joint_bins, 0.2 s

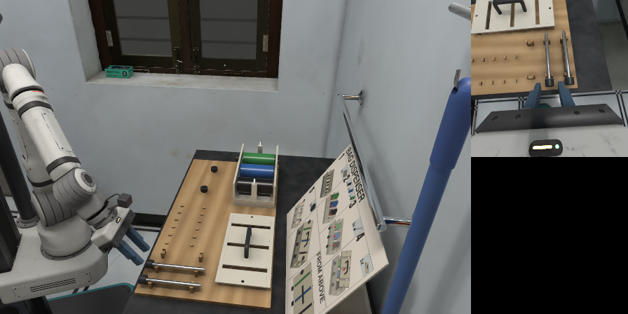R joints 65 -10 137 43 33 -74, 295 -311 896, 52 -23 -83, -40 -92 0, 34. Torso joints 302. Base. Camera 337 -988 1551, 24 82 -51, 96 -28 0

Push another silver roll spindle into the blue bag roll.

125 135 132 140 119 116 78 128 128 128 128
